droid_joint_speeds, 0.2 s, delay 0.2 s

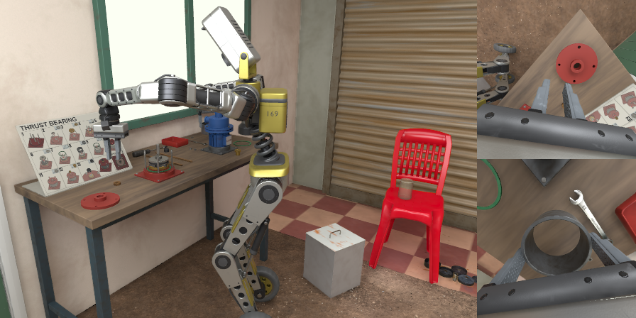R joints 83 96 -92 87 -89 81 -131, 313 -587 103, -1 0 -100, 85 53 -1, 107. L joints 115 50 -122 83 -73 80 -63, 500 330 183, 0 0 -100, 100 1 0, 24. Torso joints 403. Base. Camera -91 1579 591, 10 -95 -31, -99 -11 0

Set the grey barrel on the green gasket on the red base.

[0.02, -0.42, 0.16, 0.23, -0.03, 0.18, 0.56, 0.15, 0.00, 0.00, 0.00, -0.01, 0.00, 0.00, 0.00, 0.78, 0.000, 0.000, 0.000, 0.00]
